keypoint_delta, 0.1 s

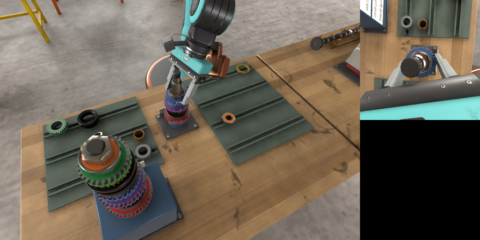R -2 415 390, -35 89 -30, -65 0 76, 67. Camera 559, 1 82 58, 100 -1 0

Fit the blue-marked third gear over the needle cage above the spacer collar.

R501501499508501490490500512
